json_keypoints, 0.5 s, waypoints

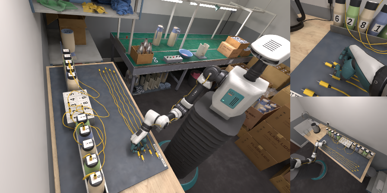R 565 -205 38, 16 46 -87, 94 -33 0, 10, tips 18 29 106, 18 65 108, 7 43 74, -10 40 66, -21 39 60. Base. Camera 947 -37 870, -62 -39 -68, -67 71 21
{"arm": {"points": [546.4, -259.9, 143.2, 551.5, -200.0, 38.3, 579.4, -209.9, 38.2], "thumb": [17.8, 29.3, 105.8], "index": [17.6, 64.6, 107.6], "middle": [6.5, 43.4, 74.0], "ring": [-9.9, 40.2, 66.1], "little": [-20.9, 39.4, 59.6]}, "base": [0.0, 0.0, 0.000]}

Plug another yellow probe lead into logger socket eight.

{"arm": {"points": [545.9, -258.4, 121.5, 560.7, -200.8, 16.2, 587.1, -215.2, 16.3], "thumb": [17.7, 29.3, 105.8], "index": [17.4, 64.6, 107.6], "middle": [6.5, 43.5, 74.2], "ring": [-9.9, 40.3, 65.7], "little": [-21.3, 39.4, 59.0]}, "base": [0.0, 0.2, 0.000]}
